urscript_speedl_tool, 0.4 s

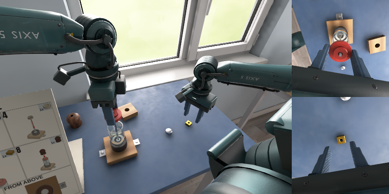R 182 415 382, 1 100 0, -68 1 73, 42. L -93 287 274, 0 100 0, -4 0 100, 47. Base. Head -35 40. Camera 467, 0 64 77, 100 0 0

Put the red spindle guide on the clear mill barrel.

speedl(in_tool([0.000, 0.000, 0.000, 0.00, 0.00, 0.00]), a=5) # right
rq_move(158) # right
speedl(in_tool([0.000, -0.001, 0.023, 0.00, 0.00, 0.00]), a=5) # left
rq_move(171) # left
set_base([0.000, 0.000, 0.000])
set_head([0.00, 0.00])
